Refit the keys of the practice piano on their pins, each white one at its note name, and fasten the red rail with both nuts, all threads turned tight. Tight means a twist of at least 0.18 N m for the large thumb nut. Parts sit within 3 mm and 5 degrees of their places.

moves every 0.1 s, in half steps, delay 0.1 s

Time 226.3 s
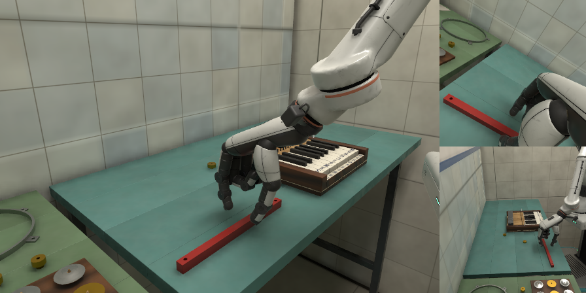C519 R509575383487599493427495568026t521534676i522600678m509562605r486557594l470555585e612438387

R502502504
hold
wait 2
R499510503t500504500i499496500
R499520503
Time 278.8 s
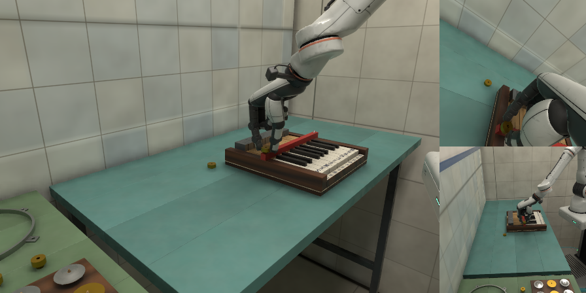C519 R529565450500600503448497586006t512545677i530580679m509564598r486560588l469557580e625434400

Ri497485494
Rt505500499i497501499
Rt502497500i499503500
Rt501496500i500505500
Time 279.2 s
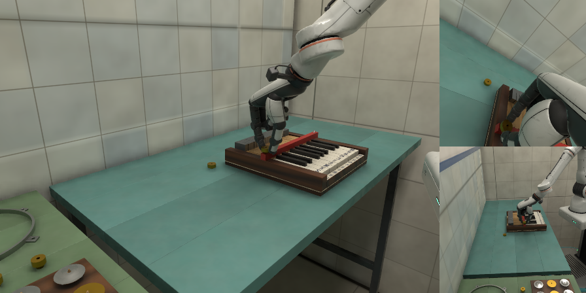C519 R530565450500600503448497586009t520542677i523582679m509564598r486560588l469557580e625434400

Rt499497500i503503500
Rt492500500i509500500
Rt486505500i514496500
Rt485509500i514492500
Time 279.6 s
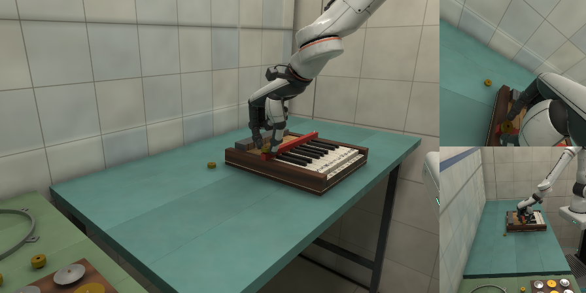C519 R529565450500600503448497586016t518538677i526586678m509564598r486560588l469557580e625434400

Rt491510500i508491500
Rt501511499i499489498
Rt510513499i493486496
Rt512514498i491484495
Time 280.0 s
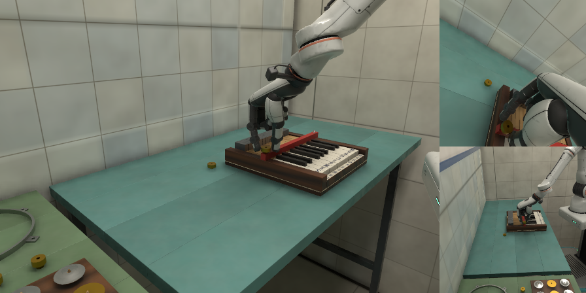C519 R529565450500600503448497586000t504549677i540577679m509564598r486560588l469557580e625434400

Rt514508499i493488495
Ri494488495
Rt515509498i494488494
Rt514511497i493487494
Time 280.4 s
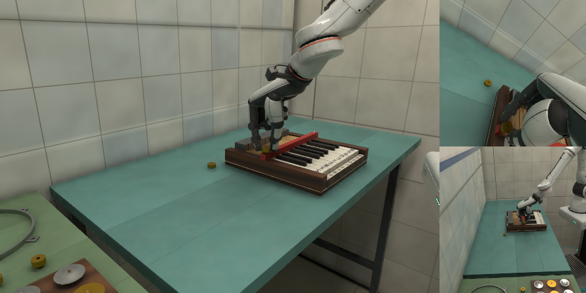C519 R529565450500600503448497586000t507549677i536577679m509564598r486560588l469557580e625434400

Rt514512496
Rt514513496i494486494
Ri495485494
Rt511516495i496484494
